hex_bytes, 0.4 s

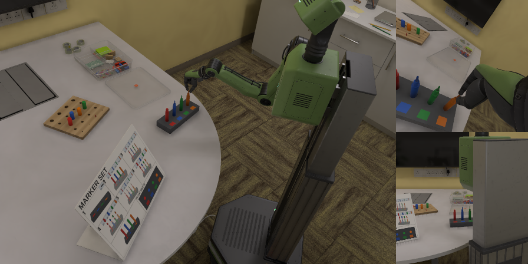R 47 1109 1428, -9 100 2, -72 -8 69, 0, tips 14 35 124, 16 56 125, 7 45 63, -10 43 56. Base. Camera 1247, 6 70 71, 100 -8 0

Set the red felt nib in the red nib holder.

77C99D72F81D7D88ECDF480D7AC8007FA8607FF8017ED8608007EA861800800800
